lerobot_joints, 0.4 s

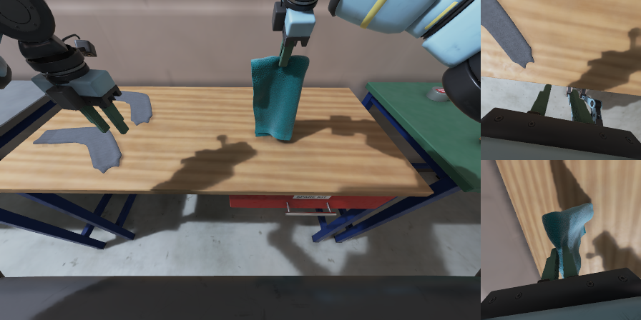R joints 136 15 -80 62 81 -95 -45, 675 -113 1087, 36 0 -93, -93 -2 -36, 9. L joints 132 55 -84 103 100 -103 44, 501 299 1004, 2 0 -100, -11 -99 0, 38. Torso joints 357. Base. Head 0 52. Camera 207 0 1251, 62 0 -78, 0 -100 0
{"right_j1.pos": 135.7, "right_j2.pos": 15.5, "right_j3.pos": -80.0, "right_j4.pos": 62.1, "right_j5.pos": 81.1, "right_j6.pos": -94.8, "right_j7.pos": -45.1, "right_grip.pos": 8, "left_j1.pos": 132.3, "left_j2.pos": 54.8, "left_j3.pos": -83.9, "left_j4.pos": 103.1, "left_j5.pos": 99.5, "left_j6.pos": -103.2, "left_j7.pos": 43.7, "left_grip.pos": 34, "t1.pos": 356.7, "forward.pos": 0.0, "left.pos": 0.0, "turn_left.pos": 0.0, "pan.pos": -0.1, "tilt.pos": 51.6}

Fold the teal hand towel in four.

{"right_j1.pos": 133.0, "right_j2.pos": 23.2, "right_j3.pos": -80.5, "right_j4.pos": 81.5, "right_j5.pos": 81.7, "right_j6.pos": -95.1, "right_j7.pos": -33.5, "right_grip.pos": 5, "left_j1.pos": 132.5, "left_j2.pos": 54.8, "left_j3.pos": -83.8, "left_j4.pos": 103.1, "left_j5.pos": 99.6, "left_j6.pos": -103.3, "left_j7.pos": 43.7, "left_grip.pos": 34, "t1.pos": 355.7, "forward.pos": 0.0, "left.pos": 0.0, "turn_left.pos": 0.0, "pan.pos": -0.1, "tilt.pos": 51.6}
